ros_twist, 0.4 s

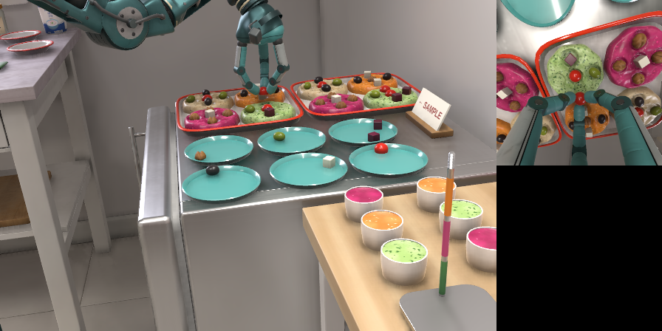R 480 366 910, 0 0 -100, -87 49 0, 15, tips 0 -16 152, 16 9 152, -12 7 152. Base. Camera 601 -752 1235, -14 90 -41, 99 11 -8

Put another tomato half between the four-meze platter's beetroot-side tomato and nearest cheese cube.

twist: {linear: {x: 0.001, y: 0.002, z: -0.009}, angular: {x: 0.00, y: 0.00, z: 0.00}}
gripper: {position: 0.001}
thumb: {thumb_x: 0.000, thumb_y: 0.000, thumb_z: 0.000}
index: {index_x: 0.000, index_y: 0.000, index_z: 0.000}
middle: {middle_x: 0.000, middle_y: 0.000, middle_z: 0.000}
cmd_vel: {linear: {x: 0.000, y: 0.000}, angular: {z: 0.000}}
